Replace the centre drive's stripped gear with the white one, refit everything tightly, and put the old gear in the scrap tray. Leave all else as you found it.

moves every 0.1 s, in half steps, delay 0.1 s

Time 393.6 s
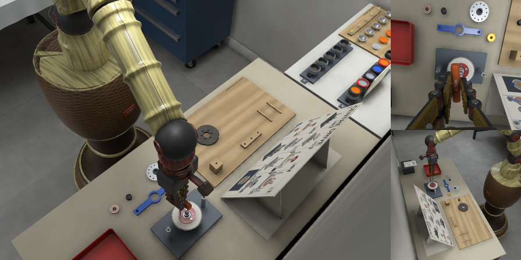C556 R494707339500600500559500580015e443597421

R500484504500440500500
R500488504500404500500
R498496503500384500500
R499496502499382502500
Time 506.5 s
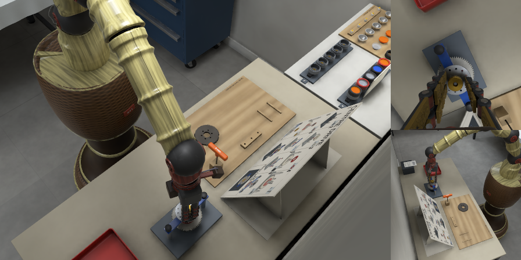C556 R499725340500600500454500589036e448605416

R496496502502374501500
R499496502500374500500
R501496503500374500500
R501496503500374500500
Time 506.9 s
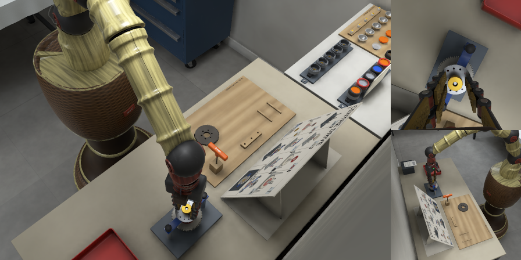C556 R498726340500600500402500520036e448605416

R500496504500374500500
R499496502500374500500
R499496502500374500500
R499496502500374500500
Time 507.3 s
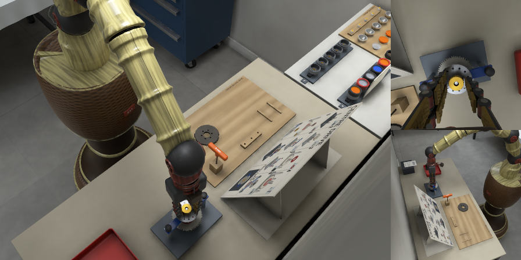C556 R499725340500600500423500437036e448605416

R499496502500374500500
R499496502499374502500
R500496504499374502500
R500496504500374500500
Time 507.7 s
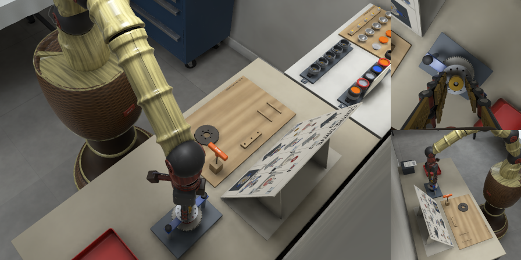C556 R498725340500600500501500400036e448605416

R498496503500374500500
R499496502500376500500
R501496503500376500500
R501496503500374500500
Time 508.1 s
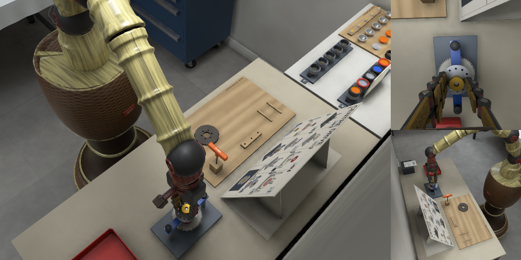C556 R498725340500600500578500438036e448605416

R498498503500374500500
R498496503500382500486
R498496503500424500500
R501496503500468500500
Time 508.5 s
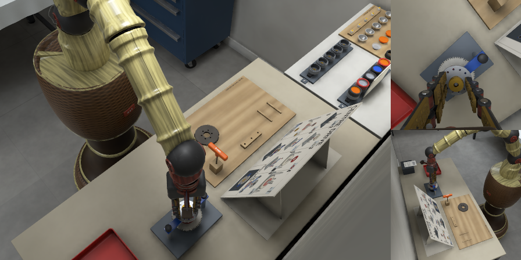C556 R499725340500600500596500528036e448605416

hold
hold
hold
hold
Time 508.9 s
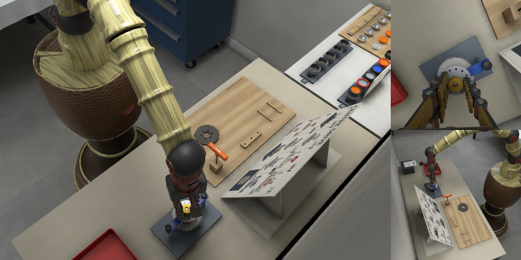C556 R499726340500600500594500533026e448605416

hold
R498496503500500500495
hold
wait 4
R498496503500550500500
